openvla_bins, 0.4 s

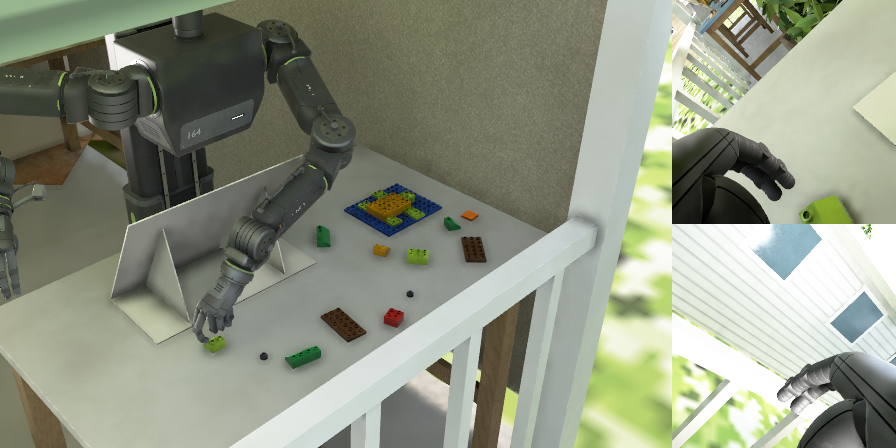R -535 100 1324, 11 96 24, 31 20 -93, 69, tips 13 -2 104, 20 80 106, 5 80 105, -8 34 55, -18 33 50. L -236 207 1570, 0 84 54, 71 -38 59, 46, tips 13 -10 104, 20 -69 106, 5 -69 105, -9 -34 55, -18 -33 50. Base. Camera 1077, 0 -84 -55

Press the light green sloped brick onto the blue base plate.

128 128 128 128 128 128 220 128 128 128 128 128 128 128 128 128 128 128 128 128 128 128 125 128 130 128 131 130 147 128 128 128 128 128 128 128 128 128 128 128 128 128 128 128 128 128 128
